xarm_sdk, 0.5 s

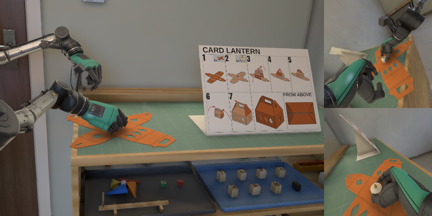R 543 220 21, 43 63 -64, 82 -57 0, 20, tips 15 21 124, 15 70 125, 6 44 68, -10 41 60, -22 41 55. L 464 363 85, 13 -15 -98, -63 75 -20, 12, tips 17 -28 107, 17 -66 108, 6 -44 74, -10 -40 66, -21 -39 60. Base. Camera 404 -725 374, 28 91 -30, 96 -27 6
right.set_servo_cartesian([542.8, 219.7, 20.8, -179.9, -49.9, 55.3])
right.set_gripper_position(181)
right.move_thumb(15.0, 21.3, 124.0)
right.move_index(15.0, 69.7, 125.1)
right.move_middle(6.3, 43.9, 67.7)
right.move_ring(-9.5, 40.9, 60.0)
right.move_little(-21.6, 40.6, 54.7)
left.set_servo_cartesian([464.2, 362.9, 85.2, -168.6, -0.1, -139.8])
left.set_gripper_position(108)
left.move_thumb(17.4, -27.6, 106.5)
left.move_index(17.3, -66.1, 107.8)
left.move_middle(6.0, -43.5, 73.8)
left.move_ring(-9.8, -40.1, 65.7)
left.move_little(-21.1, -39.5, 59.9)
base.move(0.0, 0.0, 0.0)

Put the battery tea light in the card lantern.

right.set_servo_cartesian([544.1, 220.4, 12.9, -180.0, -49.5, 55.4])
right.set_gripper_position(47)
right.move_thumb(15.1, 25.5, 123.3)
right.move_index(15.4, 65.6, 124.4)
right.move_middle(6.3, 43.9, 68.0)
right.move_ring(-9.6, 41.0, 59.8)
right.move_little(-21.3, 40.6, 54.9)
left.set_servo_cartesian([464.1, 362.8, 84.4, -168.6, -0.1, -139.8])
left.set_gripper_position(109)
left.move_thumb(17.4, -27.7, 106.5)
left.move_index(17.2, -65.7, 107.8)
left.move_middle(6.1, -43.8, 73.8)
left.move_ring(-9.8, -40.1, 65.6)
left.move_little(-21.7, -39.6, 59.3)
